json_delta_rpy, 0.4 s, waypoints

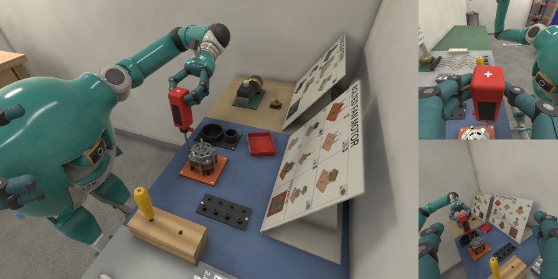R 385 -196 1212, 53 84 -9, 83 -54 -16, 126, tips 0 -75 146, 12 74 147, -12 74 147. L 411 150 1091, -10 -92 -37, -99 12 -2, 35, tips 0 26 145, 12 -27 146, -12 -26 146. Base. Camera 697 -286 1387, -33 68 -66, 92 39 -6

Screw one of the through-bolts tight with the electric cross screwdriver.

{"right": {"position": {"x": -0.3, "y": 0.0, "z": 0.1}}, "left": {"position": {"x": 2.3, "y": 2.9, "z": -11.6}, "rotation": {"roll": 0.0, "pitch": 0.1, "yaw": 0.0}, "grip": 0.17, "thumb": {"thumb_x": 0.0, "thumb_y": -31.2, "thumb_z": -13.1}, "index": {"index_x": 0.0, "index_y": 26.9, "index_z": -10.0}, "middle": {"middle_x": 0.0, "middle_y": 27.0, "middle_z": -10.0}}, "base": {"forward": 0.0, "left": -0.6, "turn_left": 0.0}}
